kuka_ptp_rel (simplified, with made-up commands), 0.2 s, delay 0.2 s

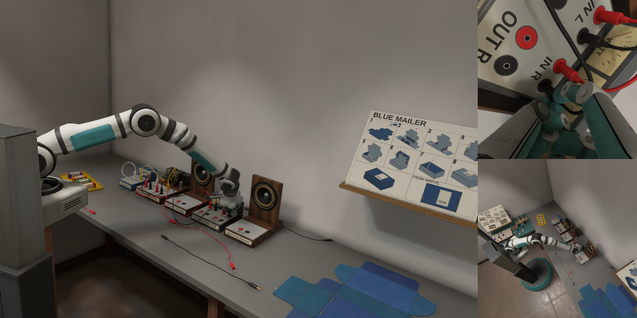R joints 49 63 67 50 43 -58, 641 -471 77, 57 13 -81, 75 -48 45, 21, tips 0 24 109, 8 -5 144, -16 -18 82, -5 6 144, -16 -5 147. Torso joints 704. Base. Camera -771 -934 787, 91 29 -30, 33 -94 9

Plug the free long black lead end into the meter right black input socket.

GRIP(28.1)
SET_index({index_x 2.7, index_y -1.0, index_z -0.8})
SET_ring({ring_x -1.0, ring_y 3.3, ring_z -0.8})
